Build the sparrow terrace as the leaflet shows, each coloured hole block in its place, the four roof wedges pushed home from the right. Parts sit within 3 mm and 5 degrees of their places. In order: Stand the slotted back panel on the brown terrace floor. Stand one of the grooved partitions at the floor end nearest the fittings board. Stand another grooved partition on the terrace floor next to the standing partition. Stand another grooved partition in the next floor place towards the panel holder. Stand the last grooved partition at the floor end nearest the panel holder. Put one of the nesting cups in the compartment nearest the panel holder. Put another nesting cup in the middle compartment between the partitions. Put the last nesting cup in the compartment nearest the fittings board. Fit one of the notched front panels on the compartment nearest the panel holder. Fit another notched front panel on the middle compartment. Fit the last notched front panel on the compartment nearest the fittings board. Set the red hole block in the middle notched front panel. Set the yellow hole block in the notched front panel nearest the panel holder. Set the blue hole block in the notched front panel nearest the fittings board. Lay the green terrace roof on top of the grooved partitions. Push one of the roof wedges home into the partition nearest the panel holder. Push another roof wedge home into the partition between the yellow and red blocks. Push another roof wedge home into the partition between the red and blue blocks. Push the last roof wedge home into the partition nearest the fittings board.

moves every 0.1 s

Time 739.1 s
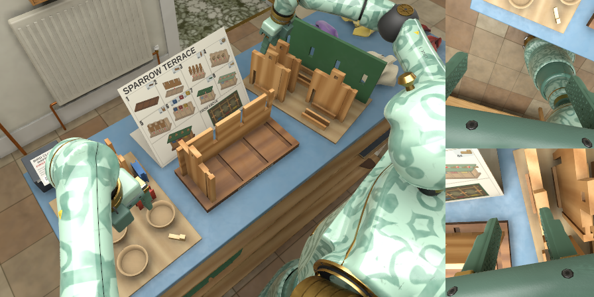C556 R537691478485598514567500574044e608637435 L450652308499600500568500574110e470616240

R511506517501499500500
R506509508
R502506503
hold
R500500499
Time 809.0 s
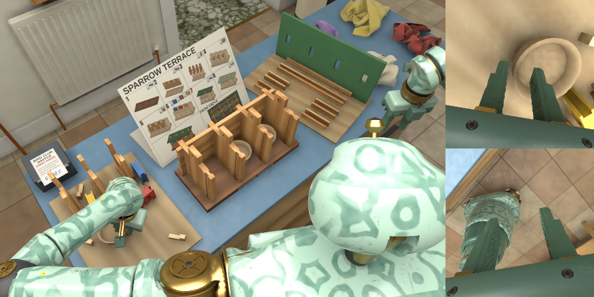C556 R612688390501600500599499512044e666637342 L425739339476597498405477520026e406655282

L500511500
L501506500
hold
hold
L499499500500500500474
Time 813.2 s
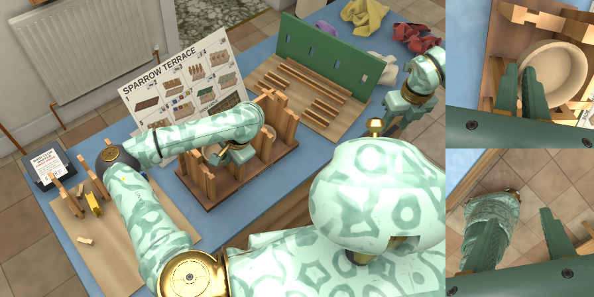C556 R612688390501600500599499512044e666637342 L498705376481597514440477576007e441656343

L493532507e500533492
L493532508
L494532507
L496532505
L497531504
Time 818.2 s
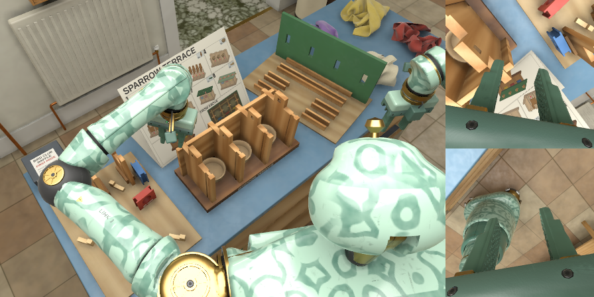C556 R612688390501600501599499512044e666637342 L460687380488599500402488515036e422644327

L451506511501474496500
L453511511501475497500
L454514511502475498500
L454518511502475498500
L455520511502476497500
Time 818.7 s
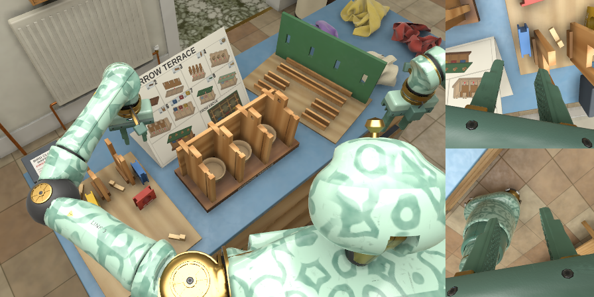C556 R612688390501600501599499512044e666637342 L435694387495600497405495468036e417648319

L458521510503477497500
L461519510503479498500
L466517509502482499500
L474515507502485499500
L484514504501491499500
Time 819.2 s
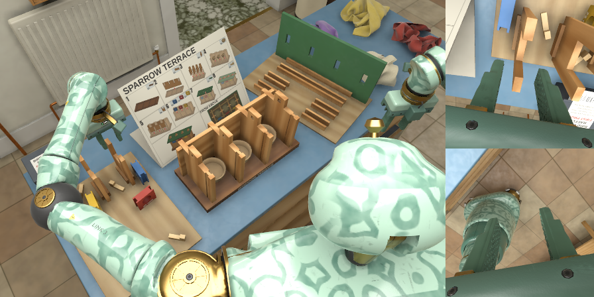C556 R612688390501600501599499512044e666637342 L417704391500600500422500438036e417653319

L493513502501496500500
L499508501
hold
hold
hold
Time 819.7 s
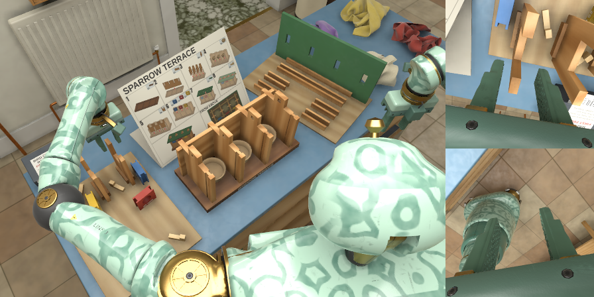C556 R612688390501600501599499512044e666637342 L416707392500600500423500436036e417654319

L500507500
L500516500
L501522499
L500525499
L500527499
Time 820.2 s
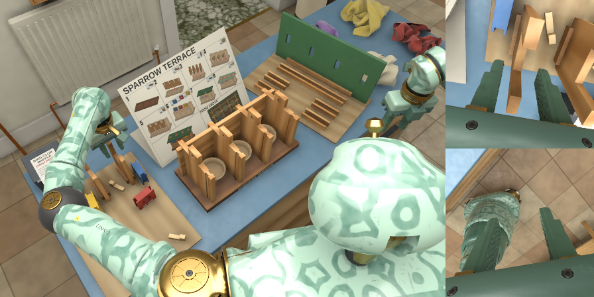C556 R612688390501600500599499512044e666637342 L416717392500600500423500436036e418658319

L500526500
L500524500
L501521500
L501515499
L500510499
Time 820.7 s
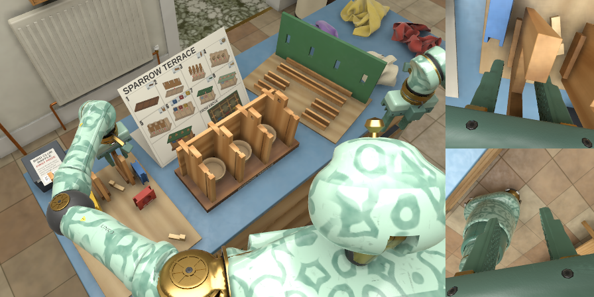C556 R612688390501600500599499512044e666637342 L416728392500600500423500436036e419663320

L500505499
hold
hold
L500499500500500500464
hold
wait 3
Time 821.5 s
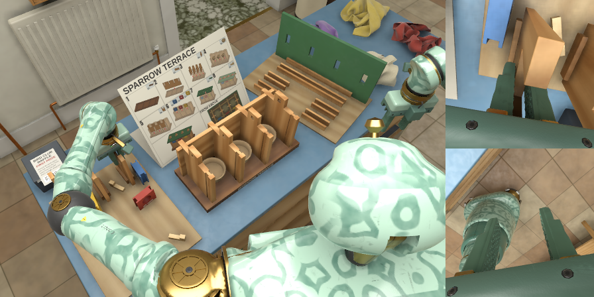C556 R612688390501600500599499512044e666637342 L416729392500600500423500436011e420664320

L500500499
hold
hold
L500490500
L500479500
L502467500500499500500
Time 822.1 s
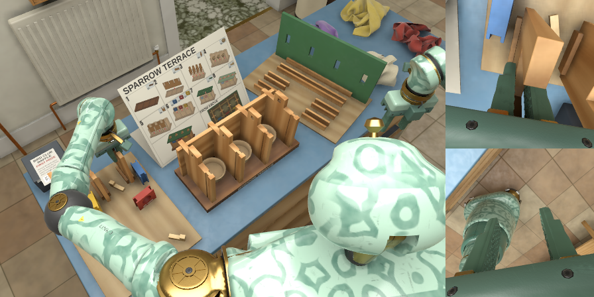C556 R612688390501600500599499512044e666637342 L416723392500600500423500436011e419662320

L506459500500498500500
L514454502500495500500
L522454503499492500500e500477505
L530458504499488499500
L537462505499485499500
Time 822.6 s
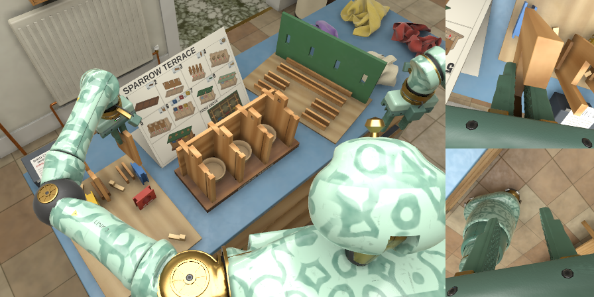C556 R612688390501600500599499512044e666637342 L427700393500600501433501425011e418652321

L540465506500484500500
L541466506500484500500
L541467505500484500500
L541466506500484500500
L541466506499484499500
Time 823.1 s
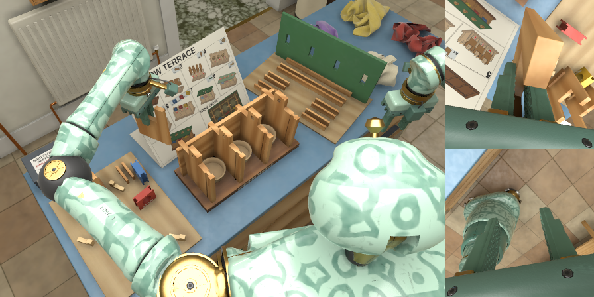C556 R612688390501600500599499512044e666637342 L449682396500600501459501409011e423641328

L541467506499484499500
L541468506500483500500
L542469506500483500500
L544473506500483500500
L547478506500483500500
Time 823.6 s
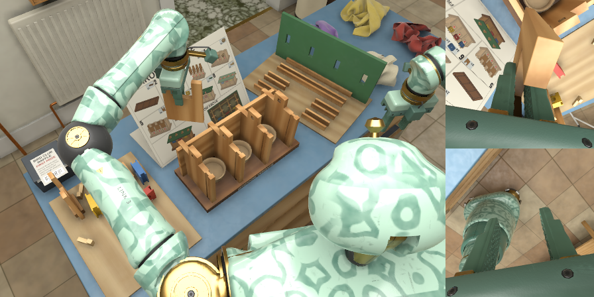C556 R612688390501600500599499512044e666637342 L472666400500600500489500401011e435627337

L549483507500482500500
L550488507501482500500
L551495507501483499500
L551501507500483499500
L551505508500483500500
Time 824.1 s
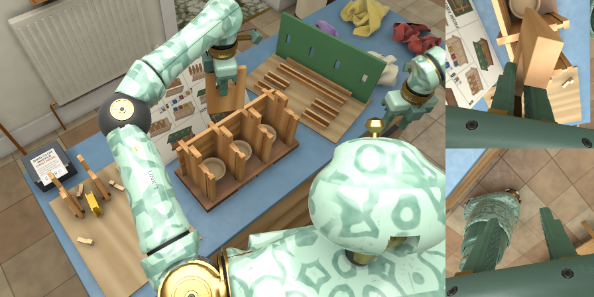C556 R612688390501600501599499512044e666637342 L499663403500600500522500402011e453619346

L551507508500484500500
L551509507501484499500
L551510506501484499500
L550511507500484500500
L549513507500485500500
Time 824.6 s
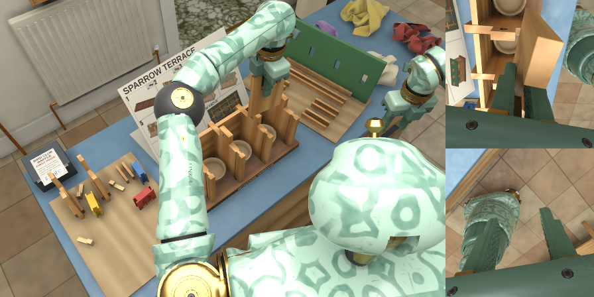C556 R612688390501600501599499512044e666637342 L527669407500600500550500413011e477620352

L542520506501487500500
L533528505501490500500
L519531503501494499500
L508530501500497499500
L502524500
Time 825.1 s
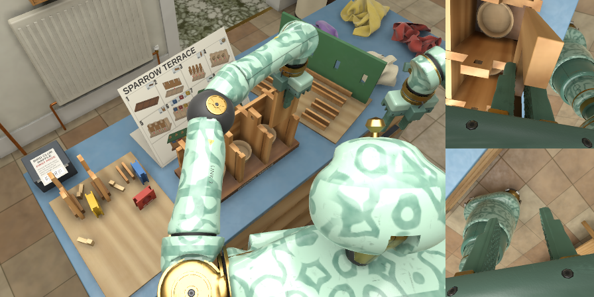C556 R612688390501600500599499512044e666637342 L540683409500600500561500421011e491628355

L500516500
L500507500
hold
hold
L499502499501500500500
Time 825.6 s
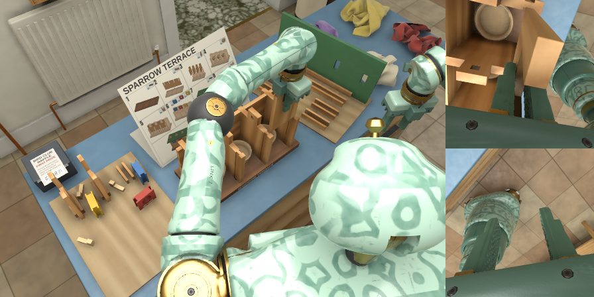C556 R612688390501600500599499512044e666637342 L540687409500600500561500421011e491630355

L498504499
L498504499
L499503500
L500503500
L500503499
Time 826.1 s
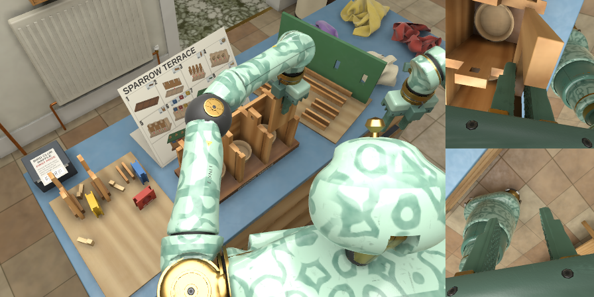C556 R612688390501600500599499512044e666637342 L539689409500600501561500421011e490631356

L500502499
hold
hold
hold
L500508499
L499517499
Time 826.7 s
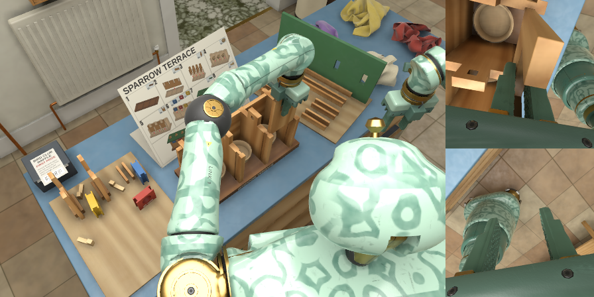C556 R612688390501600501599499512044e666637342 L539692409500600501561501421011e489632356

L499525500
L500529500
L500531499
L500531499
L500531500
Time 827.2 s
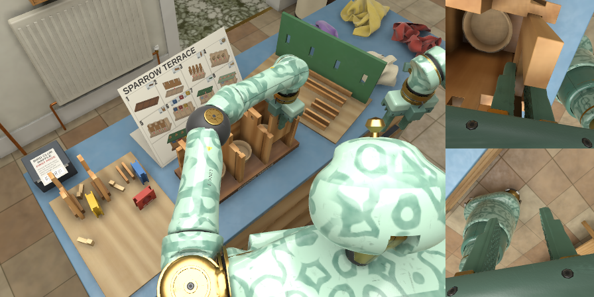C556 R612688390501600500599499512044e666637342 L539708409500600501561500421011e489642357

L500531500
L500530499
L500527499
L500521499
L499515499501501500500
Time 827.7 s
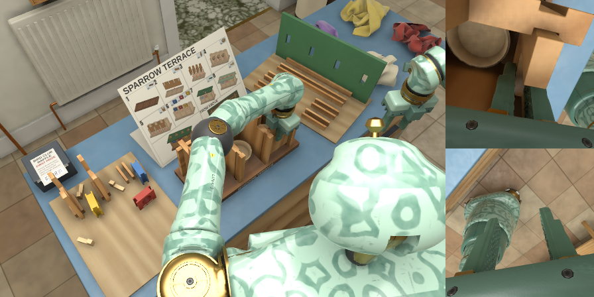C556 R612688390501600500599499512044e666637342 L539723409500600501561500421011e491651357

L499510500
L500507500
L500504500
hold
hold
L500500499500500500525
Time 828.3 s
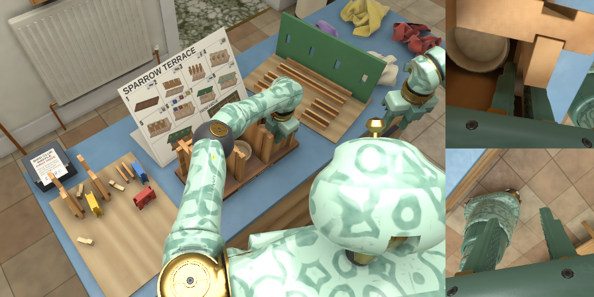C556 R612688390501600501599499512044e666637342 L539725409500600501561501421011e491653356

hold
hold
hold
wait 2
L499490500
L499479500
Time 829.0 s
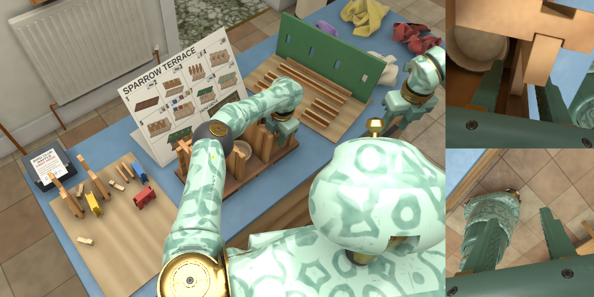C556 R612688390501600500599499512044e666637342 L539724409500600501561501421036e491653357

L500467499e494478501
L501459499e495473500
L500452499e497471500
L499449499e497469498
L495448498500502500500
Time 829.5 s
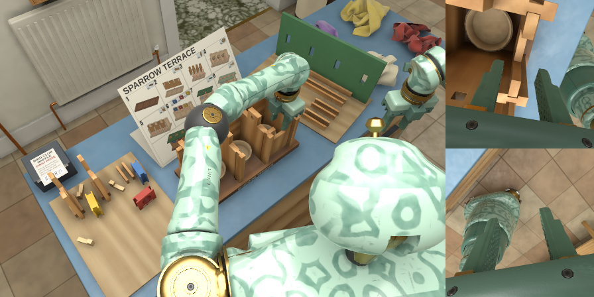C556 R612688390501600500599499512044e666637342 L539702409500600502561501421036e488638357

L488451496500504500500
L474462494500508500500
L461475491499512500500
L452490488499515500500
L448501487499516500500
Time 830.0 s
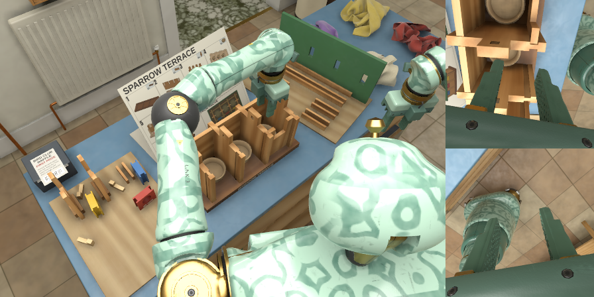C556 R612688390501600500599499512044e666637342 L524684405501600502546501411036e471628354

L448507487499516500500
L449509487499516501500
L449510487499516501500
L448509487500516500500
L448508487500516500500
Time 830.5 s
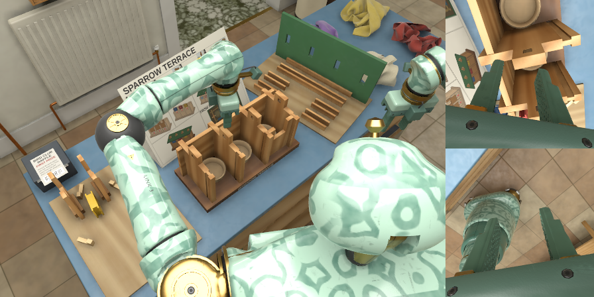C556 R612688390501600500599499512044e666637342 L496689399501600502518501402036e445634346

L448508487499516501500
L449508488499516501500
L450508488500516500500
L450507487500516500500
L449507487500516501500
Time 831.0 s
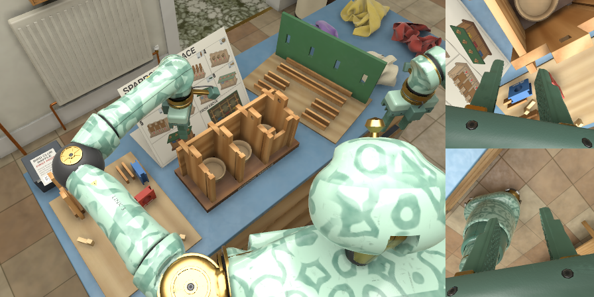C556 R612688390501600500599499512044e666637342 L468693393501600501487501401036e427641332

L449508488500516501500e477507472
L449508488500516500500
L449507488499516500500
L450507487499516501500
L450508488500516501500
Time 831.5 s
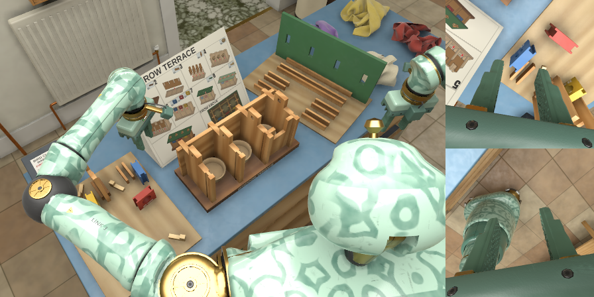C556 R612688390501600501599499512044e666638342 L440697387500600500458501409036e416645318

L449508488501516500500
L449508488500516500500
L450507487500516501500
L452507488500515501500
L454506489500514501500
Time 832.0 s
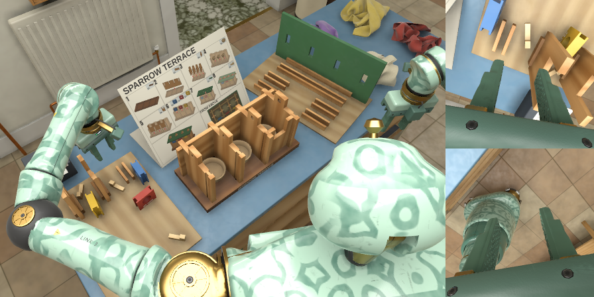C556 R612688390501600501599499512044e666638342 L413701381500600500434501425036e411649308

L461506491500513500500
L468506492500510500500
L480508495501506501500
L491511498501503501500
L497507499
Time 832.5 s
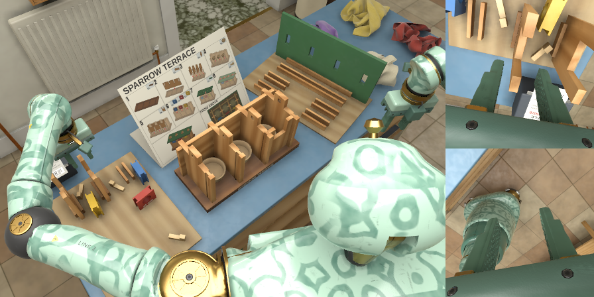C556 R612688390501600501599499512044e666638342 L398706377500600501423501436036e410651306

hold
hold
hold
L501507500
L501516500
